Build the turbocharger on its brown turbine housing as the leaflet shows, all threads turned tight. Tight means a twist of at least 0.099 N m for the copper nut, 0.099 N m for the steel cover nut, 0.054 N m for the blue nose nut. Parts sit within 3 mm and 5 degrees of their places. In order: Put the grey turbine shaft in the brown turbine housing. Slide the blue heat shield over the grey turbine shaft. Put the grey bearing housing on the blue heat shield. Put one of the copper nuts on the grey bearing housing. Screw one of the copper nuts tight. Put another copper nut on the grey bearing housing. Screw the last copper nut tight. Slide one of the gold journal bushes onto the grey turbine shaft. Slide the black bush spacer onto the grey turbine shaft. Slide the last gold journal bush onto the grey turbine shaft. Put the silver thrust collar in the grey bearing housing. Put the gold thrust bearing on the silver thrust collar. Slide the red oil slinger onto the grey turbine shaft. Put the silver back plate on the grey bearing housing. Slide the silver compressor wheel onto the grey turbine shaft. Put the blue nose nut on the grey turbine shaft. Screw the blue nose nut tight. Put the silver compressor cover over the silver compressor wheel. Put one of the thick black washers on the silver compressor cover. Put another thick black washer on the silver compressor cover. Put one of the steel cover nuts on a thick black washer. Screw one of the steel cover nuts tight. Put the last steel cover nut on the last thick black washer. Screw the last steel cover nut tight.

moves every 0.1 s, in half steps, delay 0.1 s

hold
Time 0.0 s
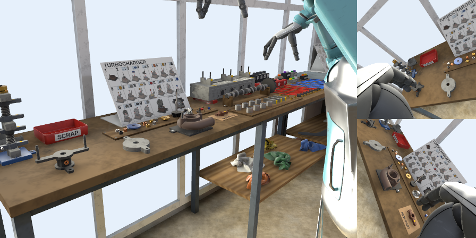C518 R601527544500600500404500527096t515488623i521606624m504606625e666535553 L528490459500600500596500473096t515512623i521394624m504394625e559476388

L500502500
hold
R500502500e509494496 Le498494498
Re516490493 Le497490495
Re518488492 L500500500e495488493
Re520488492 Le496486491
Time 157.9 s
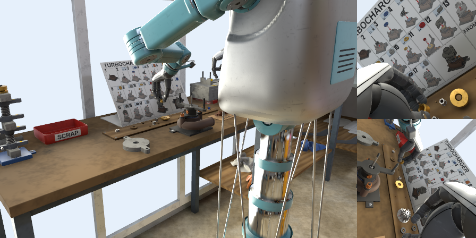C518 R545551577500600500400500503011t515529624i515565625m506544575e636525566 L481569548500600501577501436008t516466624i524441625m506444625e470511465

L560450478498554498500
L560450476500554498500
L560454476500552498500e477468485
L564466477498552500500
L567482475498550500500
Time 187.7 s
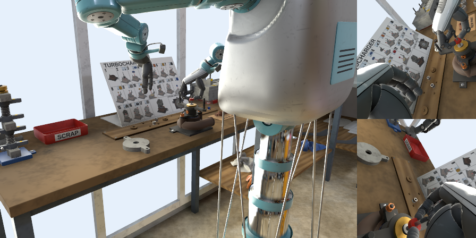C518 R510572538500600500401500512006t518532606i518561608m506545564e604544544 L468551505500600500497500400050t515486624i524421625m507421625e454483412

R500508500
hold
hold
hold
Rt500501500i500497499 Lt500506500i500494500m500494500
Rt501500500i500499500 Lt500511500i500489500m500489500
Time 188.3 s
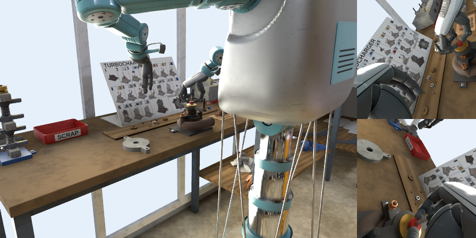C518 R510574538500600500401500512006t518532606i518561608m506545564e604544544 L468551505500600500497500400050t515486624i524421625m507421625e454483412

Rt500499500i500501500 Lt500516500i500484500m500484500
Rt500498500i500502500 Lt500518500i500483500m500483500
Rt499497500i500503500 Lt500517498i500487499m500483500
Rt499497500i500503500 Lm500489500
Rt499496500i499505499m500499504 Li500495499
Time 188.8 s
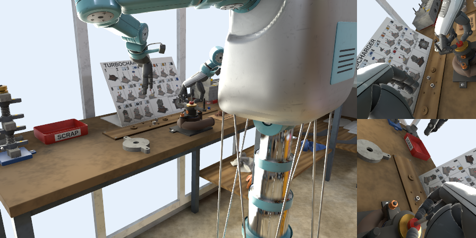C518 R510574538500600500401500512009t518530606i518563609m506545564e604544544 L468551505500600500497500400094t515508624i524399625m507399625e454483412

Rm500500506
Rm500500506
Rm500500506
hold
Rm500500503
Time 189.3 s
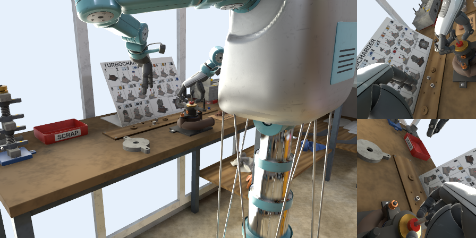C518 R510574538500600500401500512015t517526606i517568608m506544571e604544544 L468551505500600500497500400096t515512623i524394624m507394625e454483412

R500494500 L497506497
R500482500m500500501 L494520490
R500466500 L487544477500502500500
R500454500 L477570464502504500500
R502448502 L471594453502506500500
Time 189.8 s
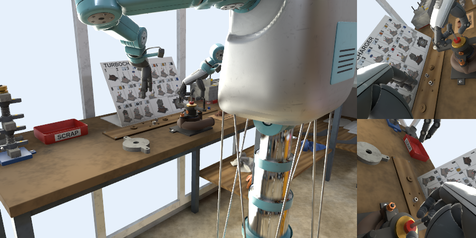C518 R510570538500600500401500512015t517526606i517568608m506544574e603544545 L467555503500600500496500400096t515512623i524394624m507394625e455485411

R508450510 L467608446500506500500e507518487
R525458528500498500500 L468606448500504500500
R548470553500496500500 L474594460500504500500
R566478574500494498500 L485576474
R576482586500494498500 L494554489
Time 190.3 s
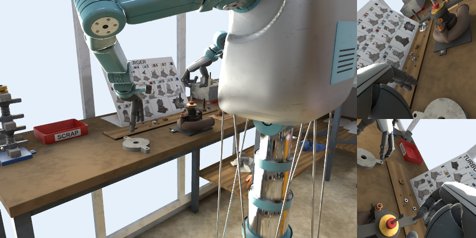C518 R516558544499600500401499511015t517526606i517568608m506544574e605541551 L459582490501600500491500400096t515512623i524394624m507394625e456491409

R579482591500494500500 L499532496500500502500
R579480589500494500500 L498514500
R574480583500494500500
R568482576
R552486560500496498500
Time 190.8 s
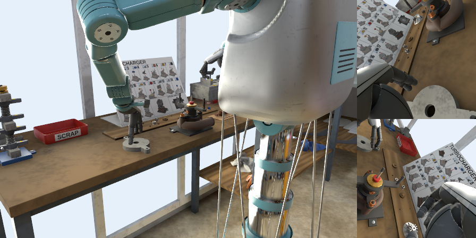C518 R536553567499600500400499505015t517526606i517568608m506544574e627532563 L458590489500600500491500400096t515512623i524394624m507394625e456494411

R534492540
R518496522
R507498508
hold
hold
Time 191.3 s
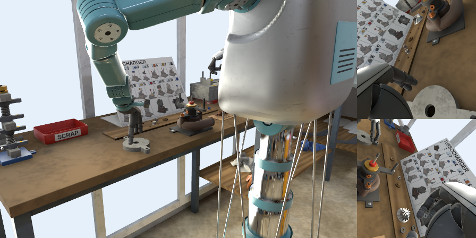C518 R545551577500600500400500503015t517526606i517568608m506544574e635526566 L458590489500600500491500400096t515512623i524394624m507394625e456494411

L502508500
R500500500 L502516500
L502524500
L502528500
L500524500
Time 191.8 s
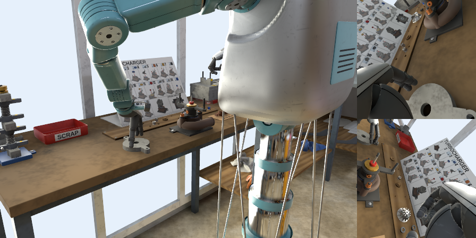C518 R545551577500600500400500503015t517526606i517568608m506544574e635526566 L459594489500600500491500400096t515512623i524394624m507394625e456496413

L500518500t500492502i500503501m500503500
L500510500t500489502i500505501m500505500
hold
Li500501500m500505500
Lt500501500i500501500m499500500
Lt500486502i499510503m500507501
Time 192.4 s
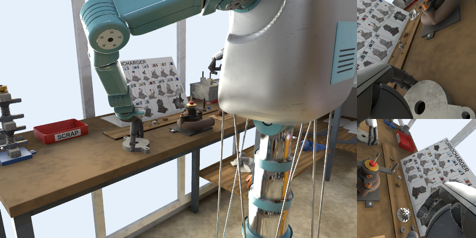C518 R545551577500600500400500503015t517526606i517568608m506544574e635526566 L459597489500600500491500400091t515504624i524397625m506398625e457498415

Lt501469500i499518503m500515500
Lt502457497i499523503m500521499
L498498500
L500486500
L503472503i498522502
L521462519
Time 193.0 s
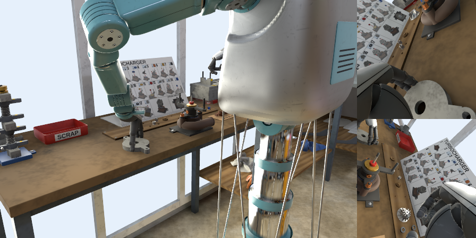C518 R545551577500600500400500503015t517526606i517568608m506544574e635526566 L459596489500600500491500400087t515501625i524399626m507400625e457497414

L543458540
L563452561500498500500
L576442574
L580428575500498498500
L575416569500498498500e492502545
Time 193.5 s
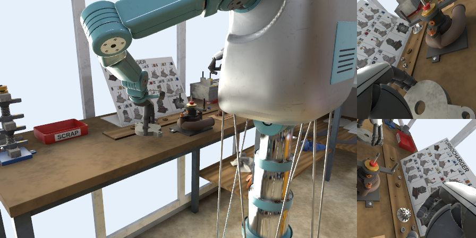C518 R545551577500600500400500503015t517526606i517568608m506544574e635526566 L471584501500600500492500400086t515501625i524400625m506400625e458501415

L572410567502498500500e490496555
L572410567502498500500
L574412567500498500500
L575418569
L578442574500498500500
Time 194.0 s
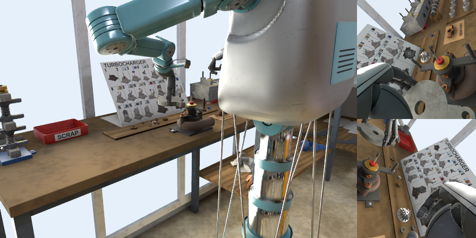C518 R545551577500600500400500503015t517526606i517568608m506544574e635526566 L491561519500600500494500400086t515501625i524400625m506400625e456501431

L580468575e522510607
L567488561e526510587
L546502541e524512558
L524514520e515514528
L507520506e509514506
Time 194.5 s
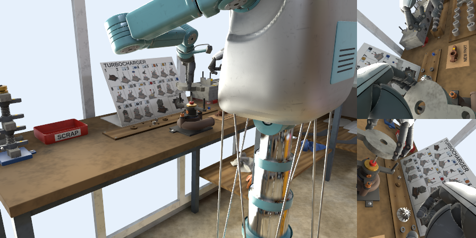C518 R545551577500600500400500503015t517526606i517568608m506544574e635526566 L509553536500600500495500400086t515501625i524400625m506400625e461504454

L502514500e502508498
L500504500
hold
hold
L500506500500498500500
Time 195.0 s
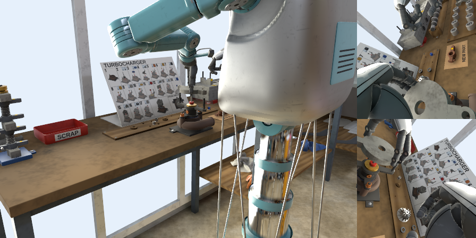C518 R545551577500600500400500503015t517526606i517568608m506544574e635527566 L510556537500600500495500400086t515501625i524400625m506400625e462505455

L502514500
L502518500
L502518500
L500520500
L500520500t501459497i499522503m500520500
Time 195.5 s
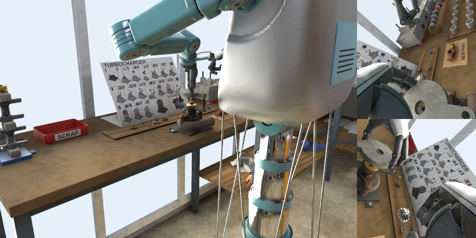C518 R545551577500600500400500503015t517526606i517568608m506544574e635527566 L510560537500600500496500400086t515501625i524400625m506400625e463508455

L500526498
L500532498
L500530500
L500524500
L500520500
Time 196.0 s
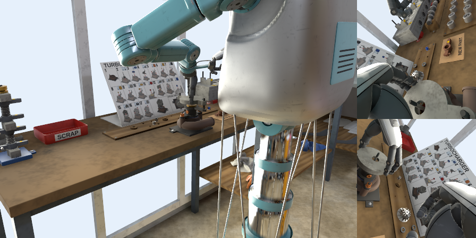C518 R545551577500600500400500503015t517526606i517568608m506544574e635527566 L510568537500600500496500400087t515501625i524399625m507400626e465511454

L500516500
L500508500
L500502500
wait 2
Rt500499501i499501502
Rt501494509i498508511
Rt501481517i498522517
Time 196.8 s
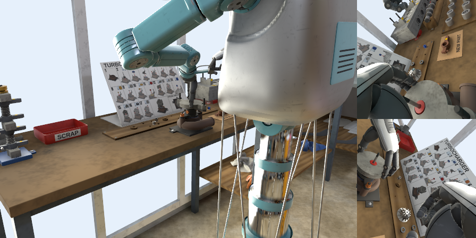C518 R545551577500600500400500503016t517526606i517569608m506544574e635527566 L510571537500600500496500400087t514501625i524399625m507400626e466513454

Rt500470516i499530513
Rt498470507i501524505
Rt499481500i501512500
Rt498491499i500506499
Rt499496499
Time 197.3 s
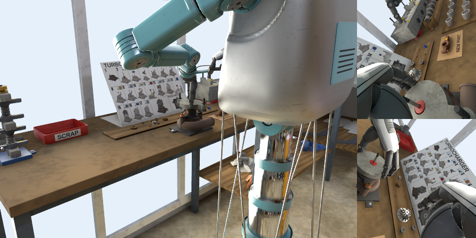C518 R545551577500600500400500503066t517492624i515602625m506544574e635527566 L510571537500600500496500400087t514501625i524399625m507400626e466513454

Rt499498500
hold
Lt503459496m499521499
hold
Rt500510501i500495501 L500500500t501479501i499511502m499511500
Rt500512501i500489501 Lt499500500i500501500m501500500
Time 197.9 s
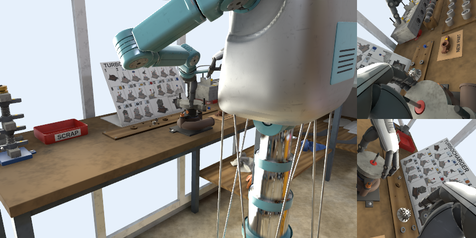C518 R545551577500600500400500503072t515488623i515605624m506544574e635527566 L510571537500600500496500400087t515501625i524399625m506400626e466513454

Rt500511501i500488501 Lt500501500i500499500m501499500
Rt500511500i500487500 Lt500501500i500498500m500498500
Rt500513500i500487500 Lt500501500m500498500
Rt500512500i500489500 Li500498499m500497500
Rt500504500i500496500 Lt500506499i500498499m500497500
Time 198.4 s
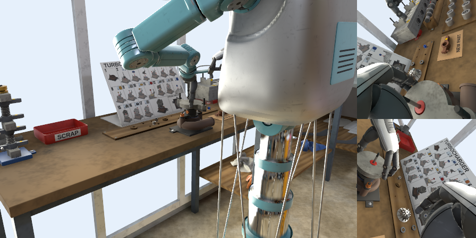C518 R545551577500600500400500503041t515508624i515585625m506544574e635527566 L510571537500600500496500400093t514505624i524396625m507397626e466513454

Ri500498500 Li500497499
Rt500499500i500499500 Lt501505499
Rt500504500i500494500m500500499 Li500496499m500499500
Rt500501500i500499500m500500501 Lt501502500i500499500
Rt500502500i500498500m500500501
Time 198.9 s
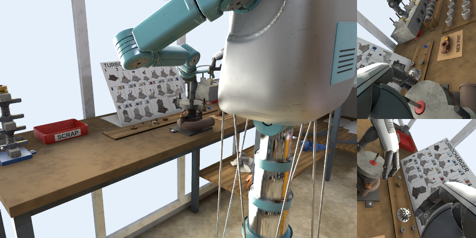C518 R545551577500600500400500503035t515512624i515579625m506544574e635527566 L510571537500600500496500400096t515511623i524394624m507394626e466513454

Ri500502500
hold
R494506501t500501500 L500494500
R485514505m500500499 L500480500
R465526511500502500500 L500464500
R443544516500504500500 L500452500e489472506
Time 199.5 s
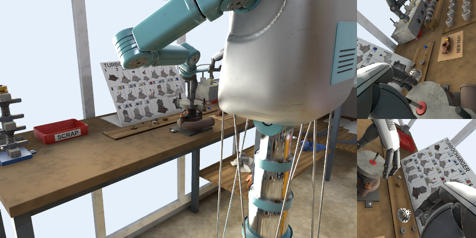C518 R543552577500600500400500503034t515513624i515580625m506544575e634527566 L510569537500600500496500400096t516512623i524394624m507394626e465513454

R424560520500506500500 L496446499e485468505
R409570523500506502500 L493446494e484468501
R403574524502506502500 L475456482
R402574526502508500500 L449470462
R413572522502508500500 L424484443
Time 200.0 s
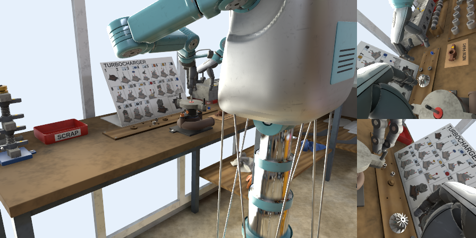C518 R523568583500600499400500508034t515513624i515580625m506544574e614533563 L508556535500600500496500400096t516512623i524394624m507394626e461505453

R431568516 L408488431500498498500
R457558511 L401488426
R483544504 L401488426
R498528502502502502500 L405488428e494452403
R502514500 L413490436e500456414
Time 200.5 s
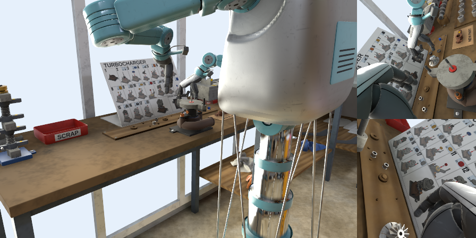C518 R508584587500600500401500511034t515513624i515580625m506544574e598534559 L484552517501600501497501400096t516512623i524394624m507394626e454496426

L431492448e505468438
L454496466498498500500
L475498482
hold
L498500500
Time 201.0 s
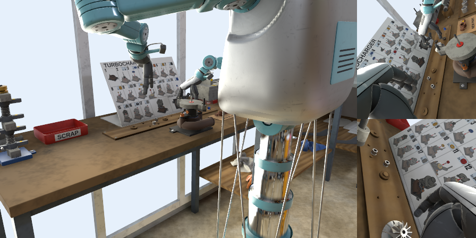C518 R508586587500600500401500512034t515513624i515580625m506544574e598534559 L468551505501600500497500400096t516512623i524394624m507394626e455488411

hold
hold
R500508500
R502516498498500498500
R501524496
R500528498500500500500
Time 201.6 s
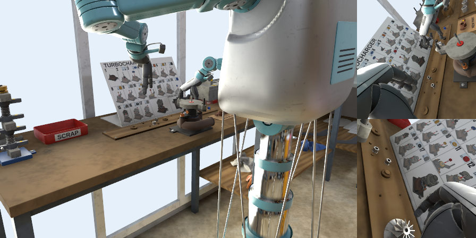C518 R508588586501600500401501512034t515513624i515580625m506544574e598535558 L468551505501600500497500400096t516512623i524394624m507394626e455488411

R500526500
R500520500t500503500i500497500
R500512500t500505500i500495500
hold
Rt500504500i500495500
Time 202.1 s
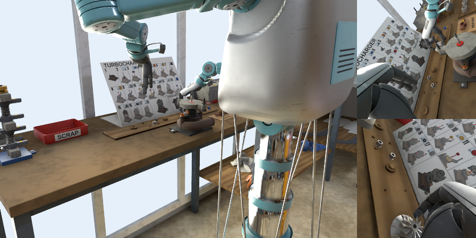C518 R508594586500600500401500512029t515516625i515577625m506544574e597535557 L468551505501600500497500400096t516512623i524394624m507394626e455488411

Rt500504500i500495500
Rt500504500i500501500
Rt500506499i501495499
Rt500512498i501487498m500500497
Rt501517496i502480496
Ri502482496m500500497
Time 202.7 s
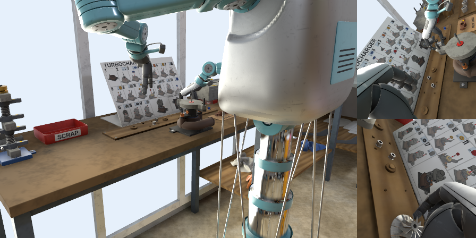C518 R508593586500600500401500512024t515520624i515574625m506544572e597535557 L468551505501600500497500400096t516512623i524394624m507394626e455488411

R500498500t501519496i502481496m500500497
R500496500m500500497
R500494500m500500497
R500492500m500500497
R500488500
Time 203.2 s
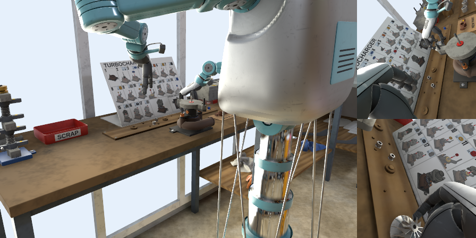C518 R508593586500600500401500512023t515520624i515573625m506544568e597535557 L468551505501600500497500400096t516512623i524394624m507394626e455488411

R500480500m500500497
R500470498
R501454486
R500442469m500501498
R501428447
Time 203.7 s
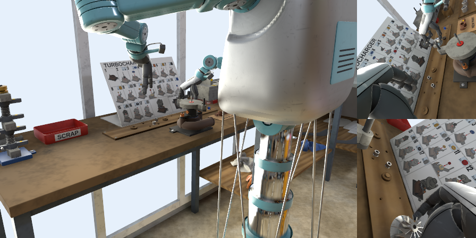C518 R508584584500600500401500512024t515520624i515573625m506544564e599535558 L468551505501600500497500400096t516512623i524394624m507394626e455488411

R503416431
R504412417
R503414409
R503418402
R501422402
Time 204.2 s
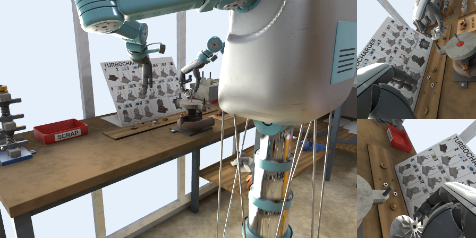C518 R509560561500600500401500512024t515520624i515573625m506545563e600537556 L468551505501600500497500400096t516512623i524394624m507394626e455488411

R501440398
R503462400
R503486419e482508478
R502502445e493502494
R500514473e502500500
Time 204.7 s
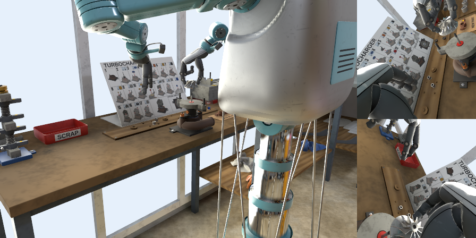C518 R510551539500600500401500512024t515520624i515573625m506545563e595539551 L468551505501600500497500400096t516512623i524394624m507394626e455488411

R500518492e508502500
R500514498
hold
hold
hold
R502506500
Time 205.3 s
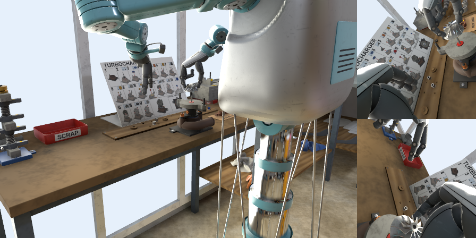C518 R510554537500600500401500512024t515520624i515573625m506545563e596539551 L468551505501600500497500400096t516512623i524394624m507394626e455488411

R502512500
R500518500
R500524500
R500534500
R500542500
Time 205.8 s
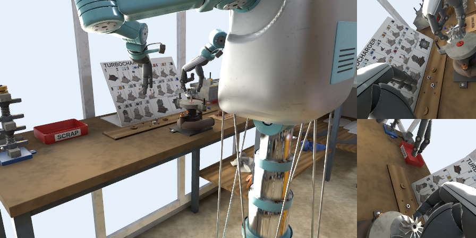C518 R510559537500600500401500512024t515520624i515573625m506545563e598540550 L468551505501600500497500400096t516512623i524394624m507394626e455488411

R500536500
R500524500
R500512500
hold
hold
